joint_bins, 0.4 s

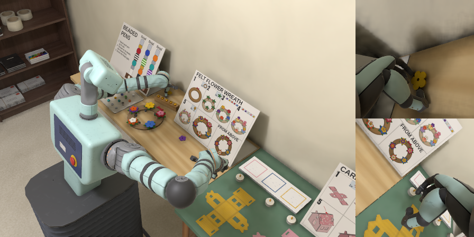R joints 76 118 -83 133 75 -38 57, 423 -386 111, 1 0 -100, 99 10 1, 21, tips 13 16 91, 14 63 91, 5 37 62. L joints 64 37 -39 64 49 -97 104, 691 299 -2, 3 2 -100, -72 -69 -4, 24, tips 13 -14 90, 13 -65 91, 5 -37 62. Torso joints 174. Base. Camera -312 -992 1253, 48 57 -66, 77 -64 0

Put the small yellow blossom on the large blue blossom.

128 128 128 128 128 128 128 66 128 128 128 128 128 128 128 128 128 128 128 128 128 128 128 128 53 128 124 128 129 133 128 128 128 128 128 128 128 128
